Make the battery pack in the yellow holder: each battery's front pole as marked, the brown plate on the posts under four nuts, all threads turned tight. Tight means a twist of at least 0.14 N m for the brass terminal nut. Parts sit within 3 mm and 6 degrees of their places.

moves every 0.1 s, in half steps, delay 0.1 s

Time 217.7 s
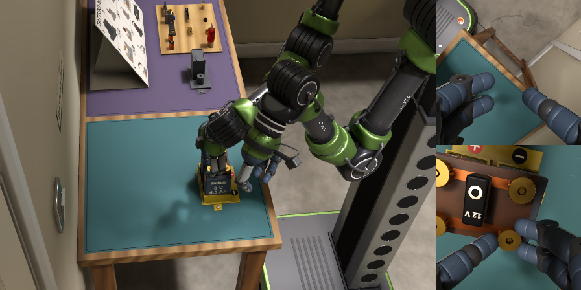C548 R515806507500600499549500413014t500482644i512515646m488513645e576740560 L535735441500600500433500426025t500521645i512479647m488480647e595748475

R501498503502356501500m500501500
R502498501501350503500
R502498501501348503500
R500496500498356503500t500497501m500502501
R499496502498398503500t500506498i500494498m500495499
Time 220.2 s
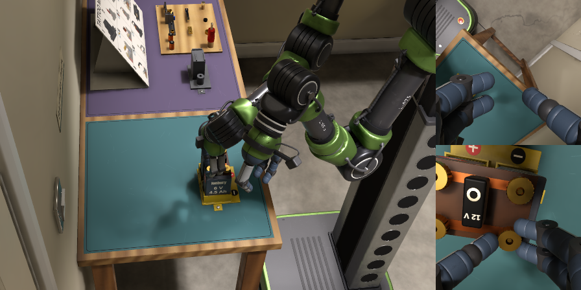C548 R515806507500600499548500412014t500482644i512514646m488514646e575740559 L535735441500600500433500426025t500521645i512479647m488480647e595748475

R501498503502354501500
R502498501501350503500m500501500
R502498501501348503500i500499499
R502498501501356503500t500497501i500501500
R499496502500398504500t500507498i500494498m500494498
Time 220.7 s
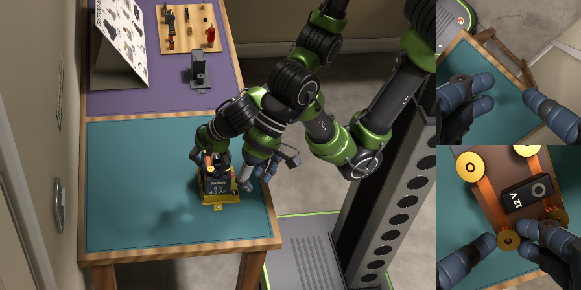C548 R515806507502600500600498492017t500481644i512515646m488515646e585747571 L535735442500600500433500426025t500521645i512479647m488480647e595748475

R499496502498454503500t500516494i500487495m500487495
R500498504498524503500t500522490i500482493m500482493
R500498504499578502500t500519491i500483493m500485494
R500498504500618500500t500518492
R501496505500638500500t500517493i500485494m500488495
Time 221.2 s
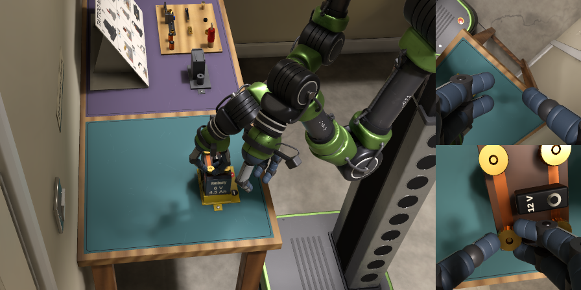C548 R515806507501600500600499500010t500484643i512513645m488511645e587748575 L535735441500600500433500426025t500521645i512479647m488480647e595748475

R501496505501648503500t500516493m500489495
R501496505501650503500t500515494i500486495m500490496
R501496505502646501500i500487495
R503496506502626501500t500511496i500490496m500493497
R501496505503556502500t500504499i500497499m500497499
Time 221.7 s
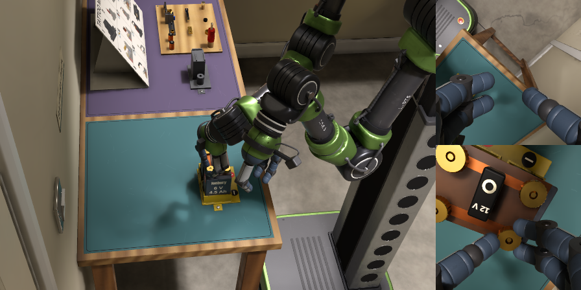C548 R515806507500600499548499412011t500484644i512513646m488511645e576741560 L535735442500600500433500426025t500521645i512479647m488480647e595748475

R502496504502476501500t500499500i500501500m500501500
R501498503502410501500t500498500i500501500m500501500
R501498503500372500500
R501498503502356501500
R502498501501348503500
